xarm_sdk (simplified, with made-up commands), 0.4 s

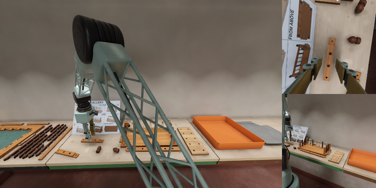R 766 337 910, 0 -1 -100, -93 37 0, 50. Base. Head -21 20. Camera 67 177 1482, 88 -34 -34, -36 -93 0
arm.set_servo_cartesian([765.9, 336.6, 909.6, -179.9, -0.3, -111.6])
arm.set_gripper_position(240)
base.move(0.0, 0.0, 0.0)
head.move(-21.0, 20.0)

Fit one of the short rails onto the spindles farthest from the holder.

arm.set_servo_cartesian([765.0, 336.3, 905.1, -180.0, 0.0, -111.7])
base.move(0.0, -0.1, 0.0)
